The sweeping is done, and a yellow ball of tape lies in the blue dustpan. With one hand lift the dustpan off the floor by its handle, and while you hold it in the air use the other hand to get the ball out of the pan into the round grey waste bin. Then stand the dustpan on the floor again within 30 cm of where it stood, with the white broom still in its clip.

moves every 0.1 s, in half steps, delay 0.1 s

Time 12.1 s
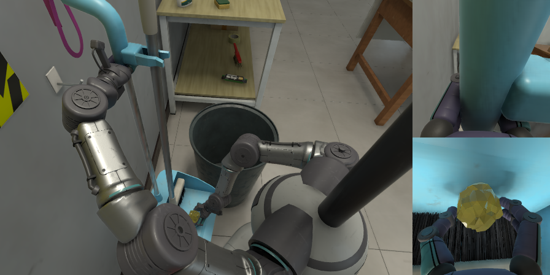C550 R499732346451587498503500400048t500467596i508524597m492528597e538645363 L468566362523500597597496477000t500491590i508508592m492508591e489587278

Ri500495500
Ri500498500 Lt500485488i500514489
Rt500509500i500497500m500495500
Rt500515499i500494498m500491499
Rt500519498i500490498m500488499
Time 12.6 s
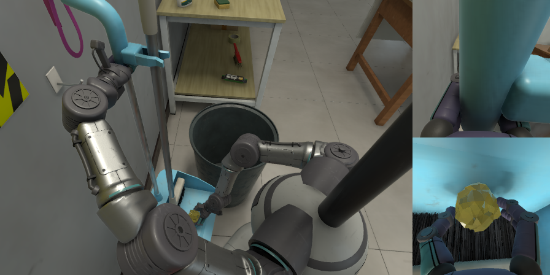C550 R499732346451587498503500400047t500466596i508521597m492527597e538645363 L468566362523500597597496477000t500492589i508509591m492508591e489587278

Rt500516498i500488497
Rt500516498i500486497m500487498
hold
hold
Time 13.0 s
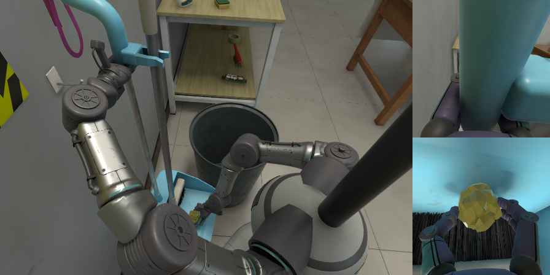C550 R499732346451587498503500400041t500471596i508521597m492525597e538645363 L468566362523500597597496477000t500491590i508509591m492508591e489587278

Rt500513498i500489497m500491498
R503498499t500510499i500492498m500494499
R504486500500502500500
R505470498500504500500
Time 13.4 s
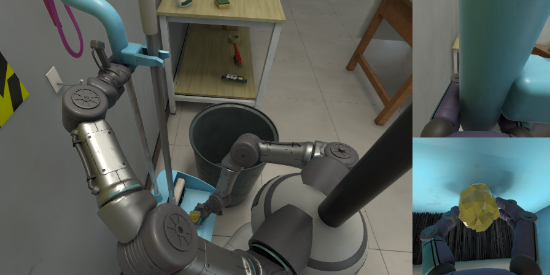C550 R499732346451587498503500400039t500471596i508519597m492523596e538644363 L468566362523500597597496477000t500491590i508509591m492508591e489587278

R508450497500506500500
R512432497498508499500e500436520
R516414498499510497500e504420521 Le502500501
R519400502499510497500e507406510
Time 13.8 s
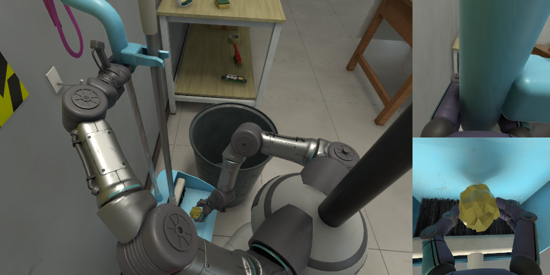C550 R502719345451587500498499400039t500471596i508519597m492523596e537634365 L468566362523500597597496477000t500491589i508509591m492508591e489587278

R526398511499510497500e516400507
R532404527499510497500e531402514
R538420547500510496500
R543438565500512496500
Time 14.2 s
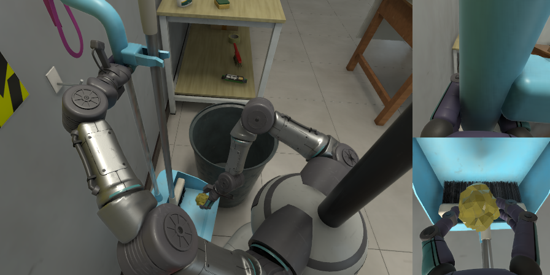C550 R508698350453588504490499400039t500471596i508519597m492523596e541613368 L468566362523500597597496477000t500491590i508509591m492508591e489587279

R548460580499512497500
R548478589499510497500
R548490593499510497500 Lt500485488i500513491m500515489
R548498595499512497500
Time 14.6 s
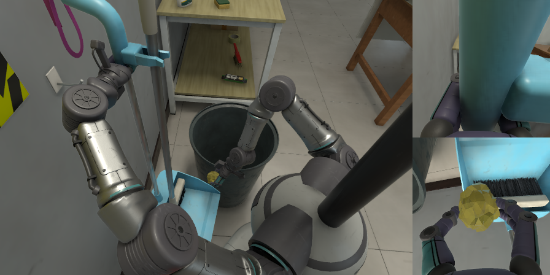C550 R518690368456589507482499402039t500471596i508519597m492523596e553601377 L468566362523500597597496477000t500492589i508509591m492508591e489587279

R547500597500512496500
R545500596500512496500
R546500595501510498500
R548500595501510498500
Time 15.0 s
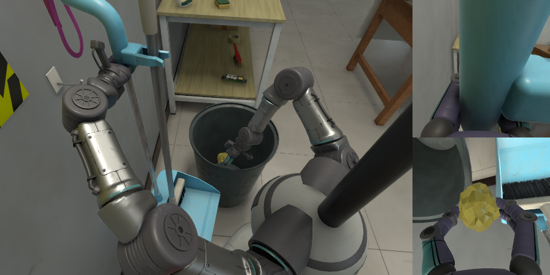C550 R528690390459591510473498404039t500471596i508519597m492523596e566600387 L468566362523500597597496477000t500491589i508509591m492508591e489587279

R548508595500512496500
R544516594500512496500
R544530589499512497500
R542544584499512497500
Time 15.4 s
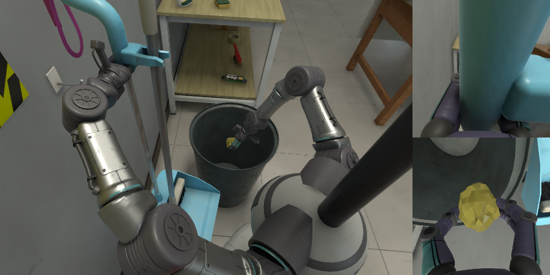C550 R538693411462592513465499406039t500471596i508519597m492523596e576603393 L468566362523500597597496477000t500491589i508509591m492508591e489587279

R536562573499512497500
R528576560499510497500
R522590545502510496500
R517598531502512496500
